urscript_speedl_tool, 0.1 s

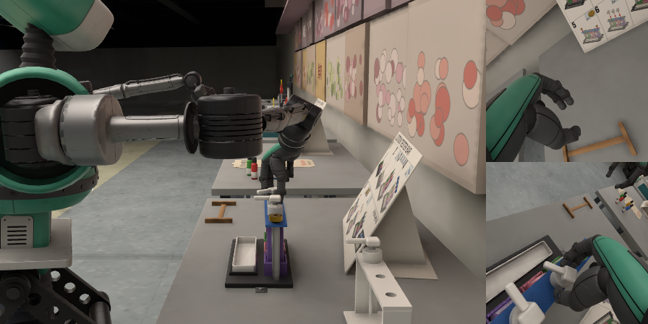R 68 287 1185, 0 100 0, -36 0 93, 33, tips 15 22 124, 24 70 125, 7 70 125, -10 41 66, -22 39 59. L -40 232 1560, 0 100 0, -100 0 -10, 34, tips 15 -22 124, 23 -71 125, 6 -71 125, -10 -41 66, -22 -40 59. Base. Camera 1297, 0 17 98, 100 1 0

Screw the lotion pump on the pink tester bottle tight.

speedl(in_tool([0.000, 0.000, 0.000, 0.00, 0.00, 0.00]), a=5) # right
rq_move(189) # right
set_thumb([0.000, -0.040, 0.001]) # right
set_index([0.001, -0.021, 0.001]) # right
set_middle([-0.010, -0.044, 0.001]) # right
set_ring([0.000, 0.000, 0.000]) # right
set_little([0.000, 0.000, 0.000]) # right
speedl(in_tool([0.000, 0.000, 0.000, 0.00, 0.00, 0.00]), a=5) # left
rq_move(164) # left
set_thumb([0.000, 0.000, 0.000]) # left
set_index([0.000, 0.000, 0.000]) # left
set_middle([0.000, 0.000, 0.000]) # left
set_ring([0.000, 0.000, 0.000]) # left
set_little([0.000, 0.000, 0.000]) # left
set_base([0.000, 0.000, 0.00])
